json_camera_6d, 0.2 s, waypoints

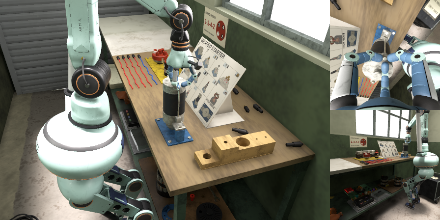R 53 -85 1019, 0 84 55, -99 9 -14, 13, tips 0 -14 133, 13 7 133, -12 7 132. Base. Camera 1509, 0 -84 -55
{"arm": {"position": [0.053, -0.085, 1.019], "rotation": [0.166, 0.538, -0.827, -0.986, 0.091, -0.139], "gripper": 0.013, "thumb": [0.000, -0.014, 0.133], "index": [0.013, 0.007, 0.133], "middle": [-0.012, 0.007, 0.132]}, "base": [0.000, 0.000, 0.000]}

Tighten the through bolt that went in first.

{"arm": {"position": [0.053, -0.088, 1.018], "rotation": [0.169, 0.537, -0.826, -0.986, 0.094, -0.141], "gripper": 0.013, "thumb": [0.000, -0.014, 0.133], "index": [0.012, 0.007, 0.133], "middle": [-0.013, 0.008, 0.133]}, "base": [0.000, 0.000, 0.000]}
